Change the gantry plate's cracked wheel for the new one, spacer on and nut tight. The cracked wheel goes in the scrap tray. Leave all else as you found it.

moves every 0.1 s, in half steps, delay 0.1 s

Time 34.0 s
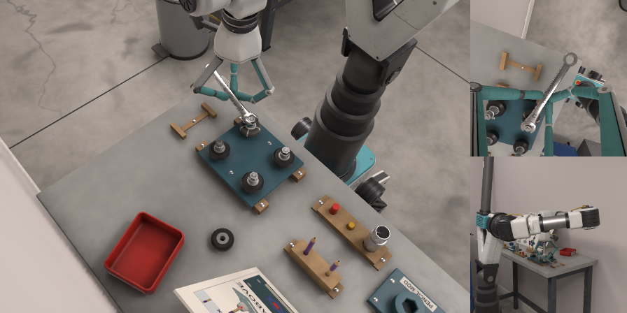C559 R506669382500600498582502558008t500483667i505504666m493504667e452587452

R485498485500462502500
R489498485500468502500
R495498492500484502500
R502498498500498500500
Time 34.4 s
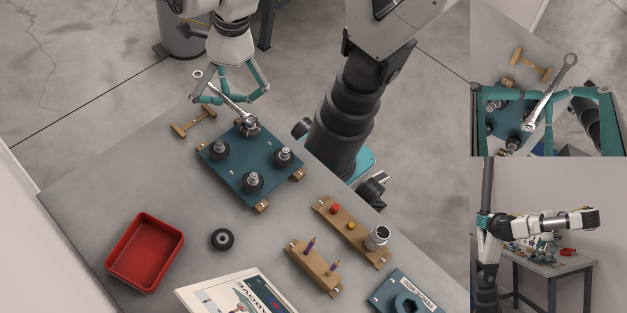C559 R504669380500600497570502572008t500483667i505504666m493504667e452588452

R506498500500506500500
hold
Rm501495498
hold
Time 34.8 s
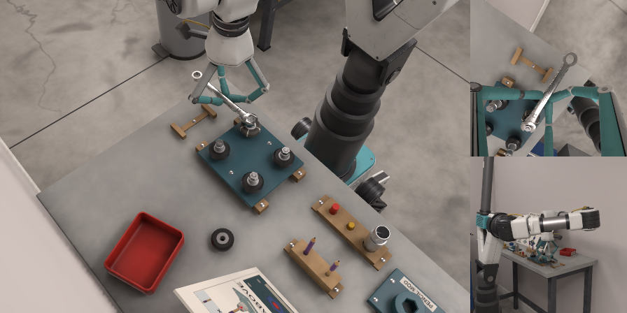C559 R504669380500600497571502570008t500483667i505504666m494504667e451588452

hold
R500496504
R494496506
R487496509
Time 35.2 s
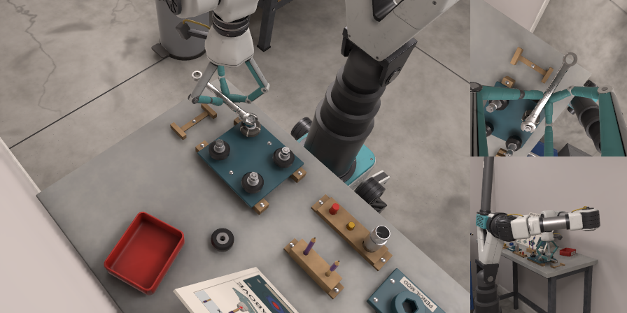C559 R504668381500600497571502570008t500483667i505504666m493504667e452588453

R485498511t500507497i495496497m506496496
R483498511
R485496513
R483492513
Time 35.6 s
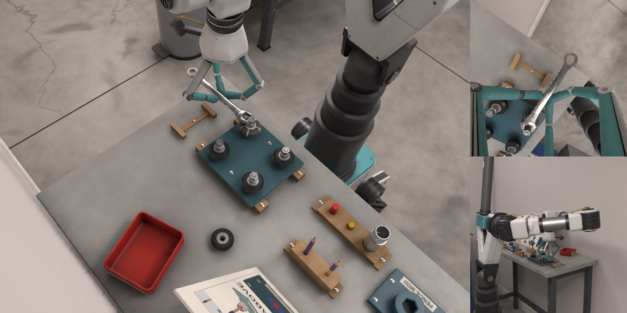C559 R501668382500600497571502570008t500483667i504505666m494505666e451589457

R481486513500504500500e503496536
R482476505502518500500e502486528
R484470497502534500500
R483472483502558500500
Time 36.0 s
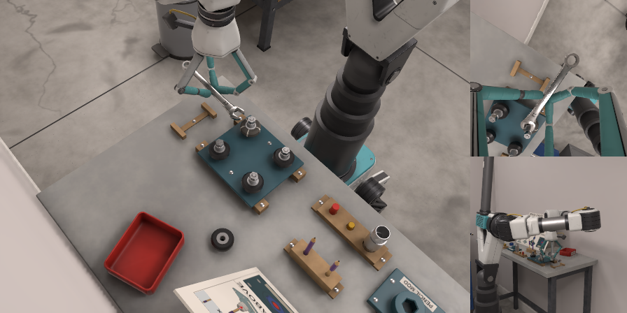C559 R498666384500600498576501564008t500483667i504505666m494505666e452587460

R478482472502576502500
R475490464502588500500
R473496462502592500500
R475500464500592500500e501492482
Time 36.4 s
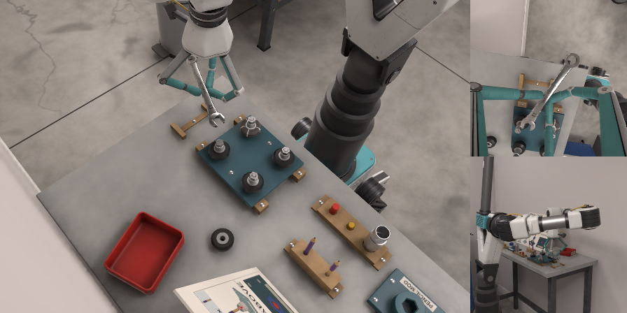C559 R493664379499600499597501526008t500483667i504505666m494504666e452585457

R476508468500594502500i496495497m504495497
R484520477500594502500
R489532483500594502500
R495540490500594502500
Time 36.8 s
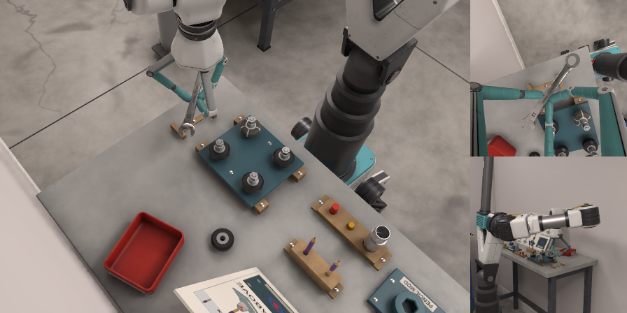C559 R490666375498600500597502474008t500483667i504504666m494504666e452585453

R499544492500592504500
R498546494500582504500e499514486
R500542496500568502500e499512492
R500530498500544502500
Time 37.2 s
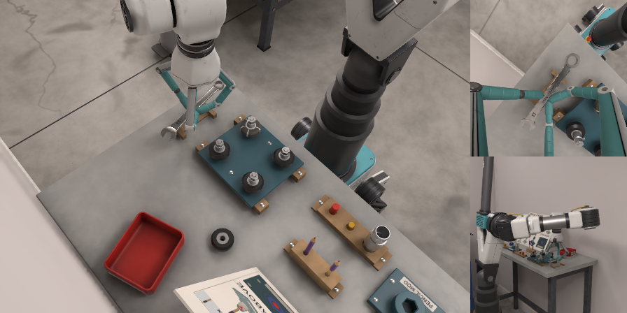C559 R489675374497600502572503431008t500483667i504504666m494504666e452587450

R502516500500524500500i497494497
hold
hold
hold
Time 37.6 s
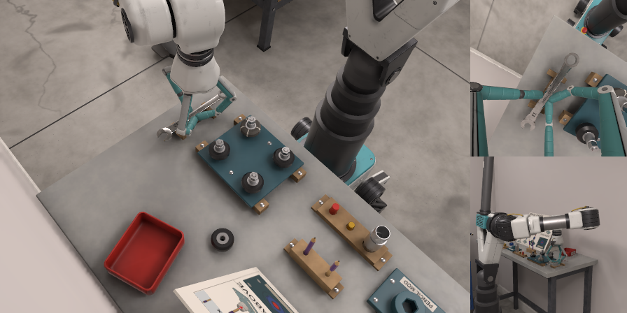C559 R489676374497600502567503426008t500483667i504504666m494504666e452588450

hold
R504504498498498504500
R502510498498496506500
R502516500495494508500
R502516500495494510500
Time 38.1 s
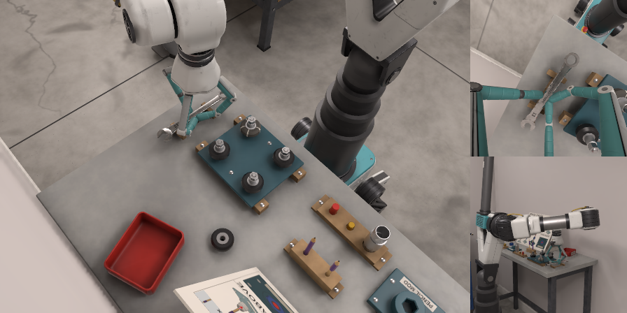C559 R489678373495600500568504427008t500483667i504504666m494504666e452588450

hold
R504504500t500506497i498496498m503497498
R502500498t500502499i499498499m501499499
Rt500499500i501500500m499500500
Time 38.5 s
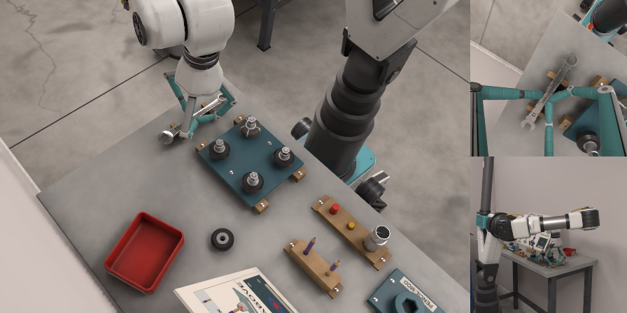C559 R489680373492600499570504428008t500482667i505504666m494504666e452588449

Rt500499500i501500500m499500500
Rt500498500i502501500m498501500
Rt500498500i502501500m498501500
Rt500496500i506503500m494503500
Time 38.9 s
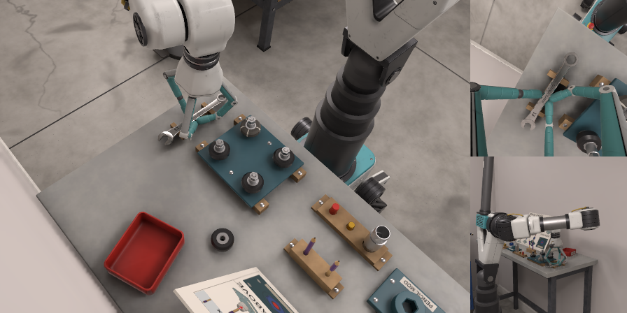C559 R488680373492600499569505428013t500479668i507505666m492506667e452588449

Ri509504501m492504501
Rt500499500
Rt500502500
Rt500504500
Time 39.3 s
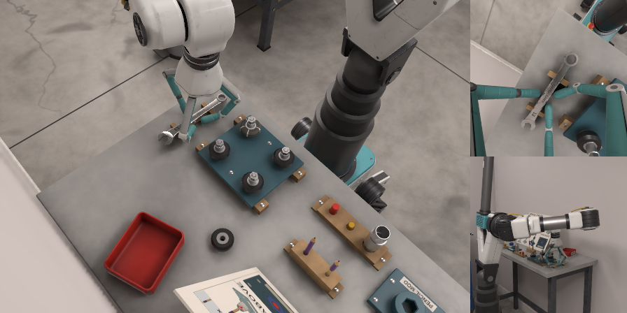C559 R488680373492600499569504428026t500478668i515509667m484509668e452588449

Rt500504500i501500500m499500500
hold
hold
hold
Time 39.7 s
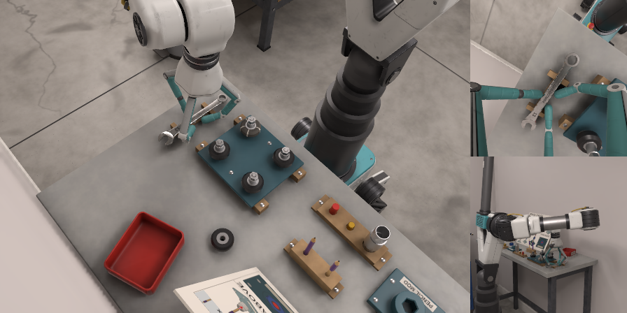C559 R488680373492600499569504428025t500481668i516509667m484509668e452588449

R504478500500498500500
R506454500498492502500
R512424499494480504500t500503498i497498498m503498498
R520406500488466503500t500501500i499499500m501499500
R530406498486458505500t500502499i498499499m503499499
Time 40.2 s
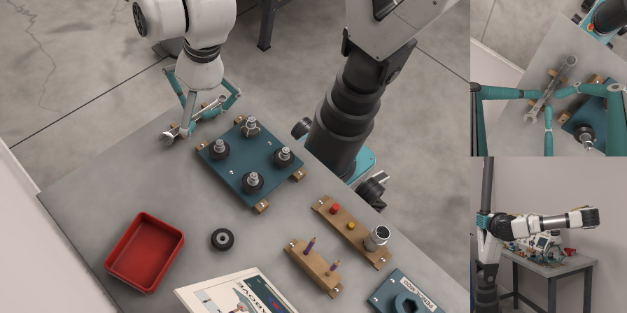C559 R489672373492600496574504432021t500483667i515508666m485508667e452584452

R542420495486456505500t500500501i501501501m500500501e506468529
R567448489487452507500e506468496
R590470481491448507500t500499501
R604488474506438502500
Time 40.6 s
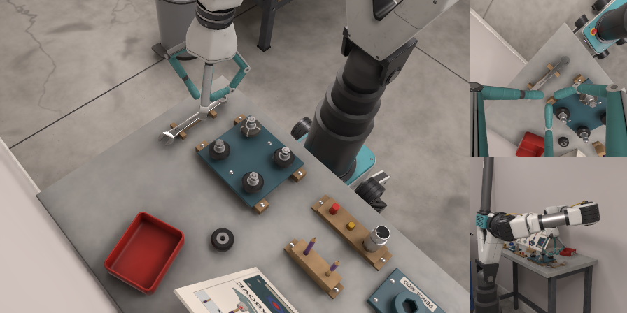C559 R496661371491599486588501452021t500483667i515509667m486508667e453579452

R605496470522430496500
R590508471531430490500
R570520475529438488500
R545536485519458491500
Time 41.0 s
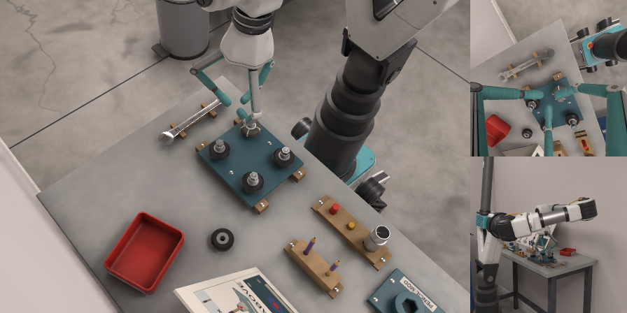C559 R512661367496600494599503488022t500483668i515509667m486508667e455579434

R525544494
R512536499
R506520500
hold
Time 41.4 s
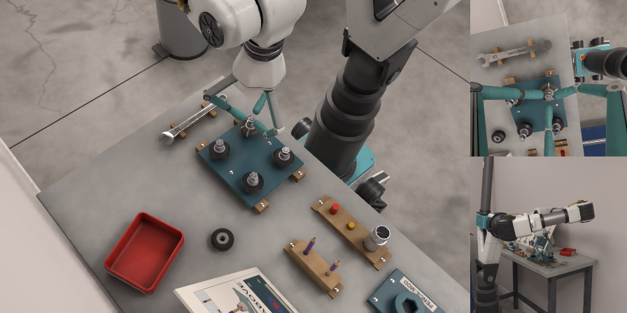C559 R516667367500600500600500502022t500483668i515509667m486508667e455583430

hold
hold
R502502498
R500502498t500503500i498499500m502499500
Rt500505500i496498500m504498500
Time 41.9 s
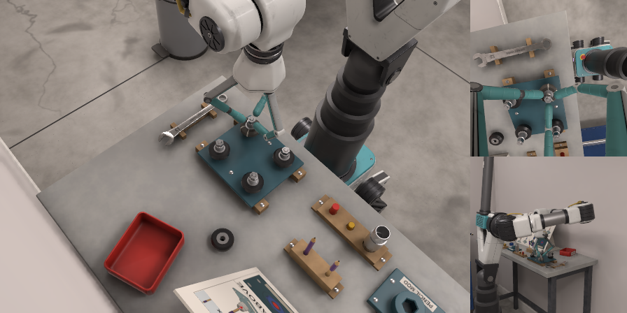C559 R516668366500600500600500502022t500483668i515509667m486508668e455583430

Rt500505500i496498500m504498500
R502500500t500505500i496497500m504498500
Rt500505500i496497500m504497500
Rt500501500i500499500m501500500
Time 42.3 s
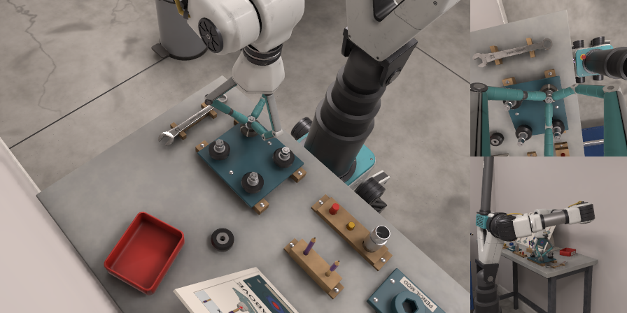C559 R516668366500600500600500502010t500489668i511506668m490506668e455583430

Rt500502498i497498498m503498498
Rt500505496i494497496m506496496
Rt500506496i492496496m508495495
Ri492496496
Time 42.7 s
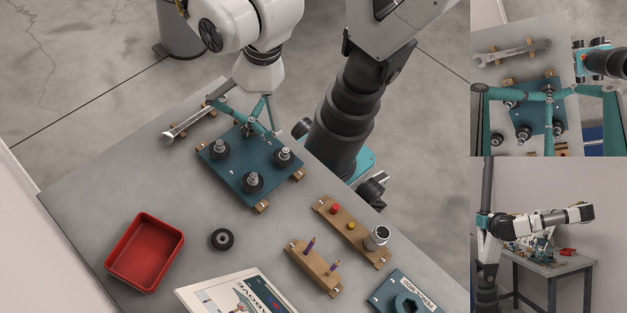C559 R516668366500600500600500502010t500490667i511506667m490506668e455583430

hold
hold
R502498500500458500500
R502498500500414500500e498510506
R502498500500378500500
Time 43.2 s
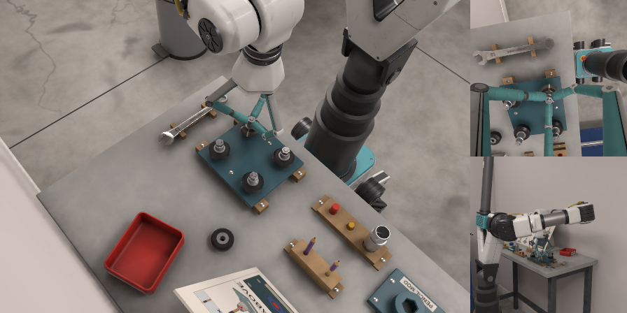C559 R516668366500600500598500519010t500490667i510506667m490505668e455584430

R502498500500364502500
R504498500500362502500
R502498500500360502500e498514502
R502498500500360500500
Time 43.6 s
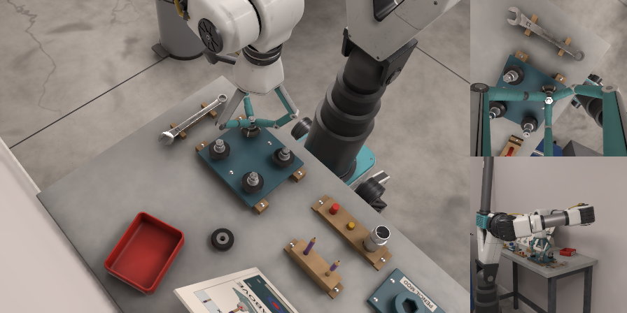C559 R516668366500600500551500586010t500490667i510506667m489505668e455586430

R502498500500358500500m509497495
R502498500500358500500e498512506
R502498500500358502500
R502498500500360502500
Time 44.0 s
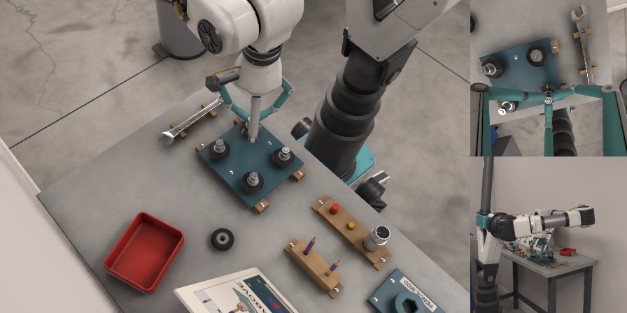C559 R516668366500600500486500599010t500490667i510506667m490506667e455588429

R502498500500360500500
R502498500500360500500
R502498500500360500500e495512508
R502498500500360500500
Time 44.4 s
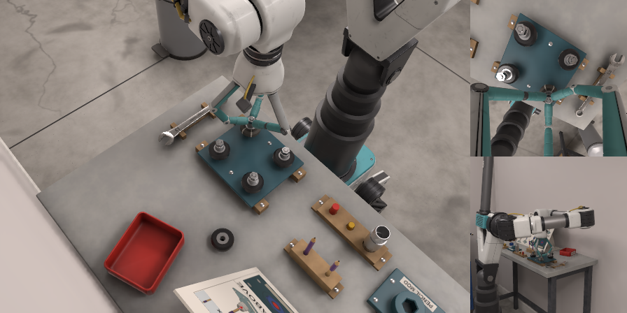C559 R516668366500600500416500554010t500490667i510506667m490506667e454590429

R502498500500358500500
R502498500500358500500
R502498500500358500500e495510510
R502498500500360500500
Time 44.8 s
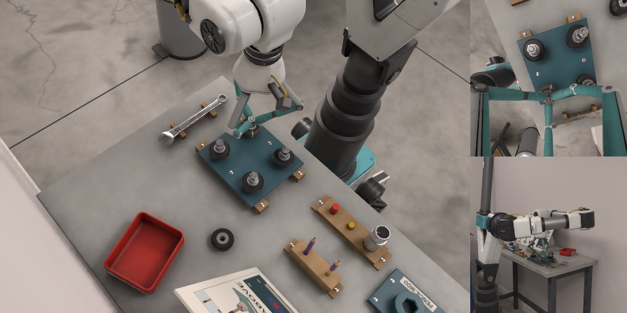C559 R516668366499600500401499488010t500490667i510506667m490506667e454592429

R502498500500360500500
R502498500500360500500
R502498498502360500500e496512506
R502498498502358500500t500505498i492497495
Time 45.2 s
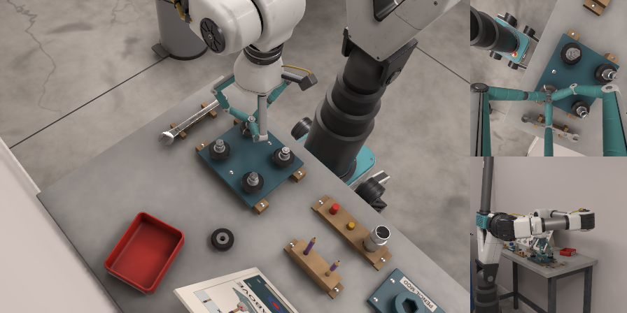C559 R516668367500600500437499423010t500490667i510506667m490506667e454593429

R502498498502358500500
R502498498500358500500e498506506
R502498500500366500500t500504498i494498496m507497496
R502498500500402500500t500501499i498499499m502499499
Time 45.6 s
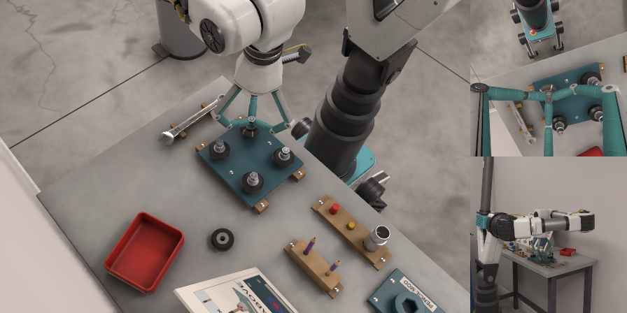C559 R516668366500600500509500400010t500489667i510506667m490506667e454594429

R502498500500450500500t500499500i500500501m499500500
R502498498502522500500t500499500i501500500m499501500
R502498498500584500500t500498500i502501500m498501500
R504498498500626500500t500498500i502501500m498502500e500492504
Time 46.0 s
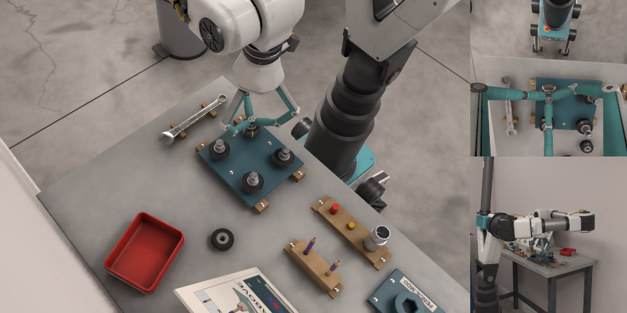C559 R516668366500600500514500401013t500487667i511507667m489506667e454595429

R504498500500642500500t500497500i503502500m497502500
R504498500500648500500i502501500
R504498500500648500500t500498500
R502498498500650500500e497492508
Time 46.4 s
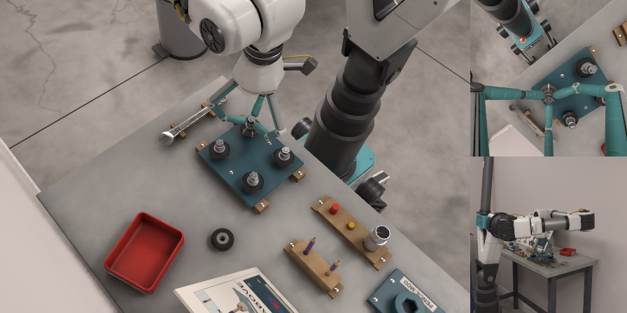C559 R516668366500600500432500427020t500484668i514508667m486508668e454593429

R502498500500650500500
R502498500500650500500
R502498500500650500500e499488508
R502498500500650500500
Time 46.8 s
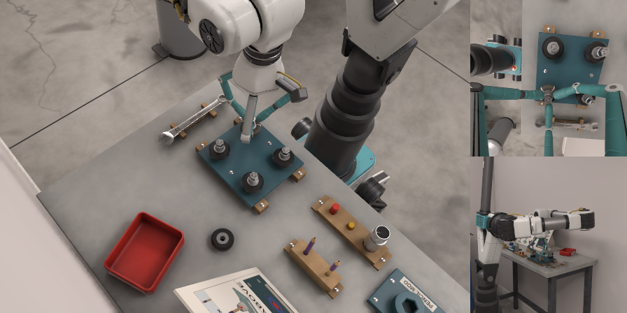C559 R516668366500600500401500490020t500484668i514508667m486508668e454592429

R504498500500650500500
R504498500500648500500
R504498500500648500500e502488504
R502498500500650500500
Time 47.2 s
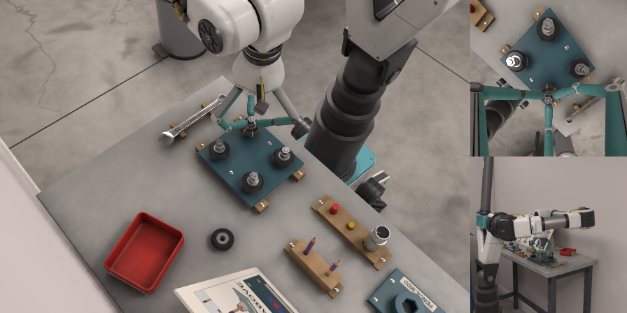C559 R516668366500600500425500566020t500484668i514508667m486508668e454590429

R502498500500650502500
R502498500500650502500
R502498498500650502500e502484502
R504498498500650500500
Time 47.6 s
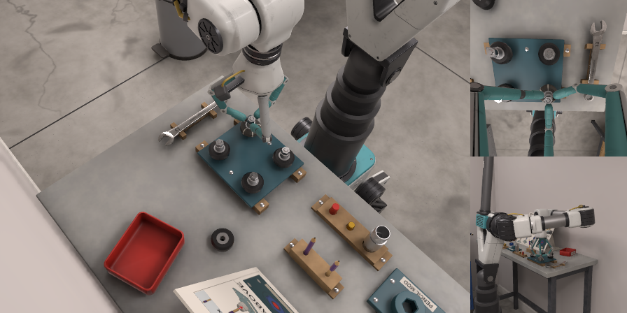C559 R516668367500600500497500600020t500484668i514508667m486508668e455588429

R504498498500650500500
R504498500500648500500
R502498500500648500500e502486506
R502498500500650500500
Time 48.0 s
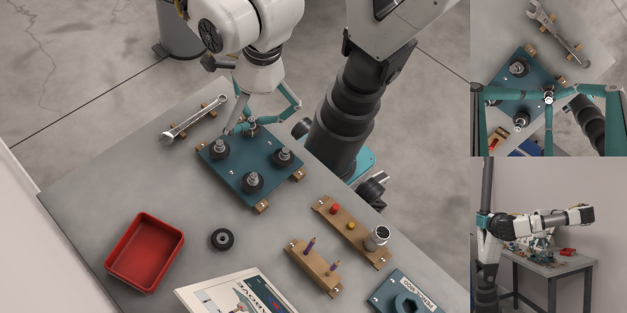C559 R516668366500600500571500570020t500484668i514508667m486508668e455585429

R502498500500650500500
R504498500500650500500
R502498500500642500500e502484506
R504498500500604500500
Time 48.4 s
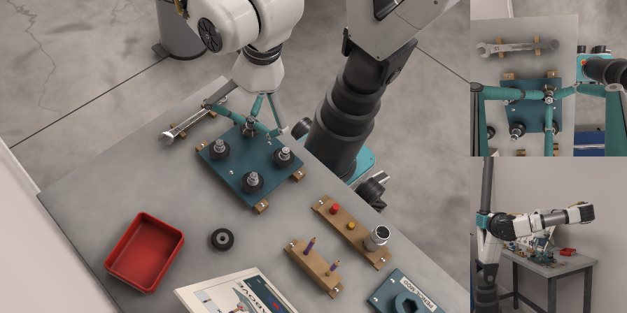C559 R516668367500600500599500487020t500484668i514508667m486508668e455583430

R502498498500560500500
hold
Rt500503500i498499500m502498500
Rt500505500i496497500m504497500
